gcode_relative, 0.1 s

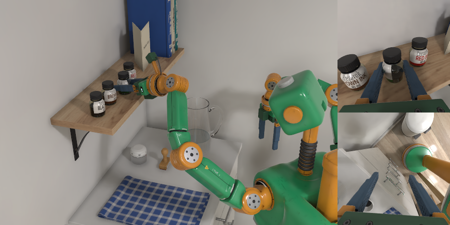R 348 -97 146, -1 0 -100, -100 2 1, 72. L 488 383 416, 87 40 -29, 42 -91 0, 42. Camera -731 783 1021, 80 -36 -49, -43 -90 -2

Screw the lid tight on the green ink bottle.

T2 G91 G1 X0.0 Y0.0 Z0.0 A0.0 B0.0 C0.0 S54.0
